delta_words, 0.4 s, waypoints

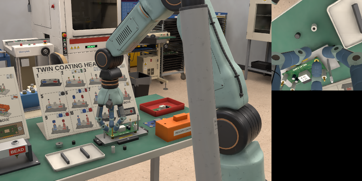R -89 445 1027, 0 100 1, -88 0 47, 21, tips 0 -19 146, 16 9 146, -16 9 146. Base. Camera 1394, 0 29 96, 100 0 0

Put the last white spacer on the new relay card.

R right 8 down 34 near 30 tipnear 1t500501500i500500500m501499500 B500500500
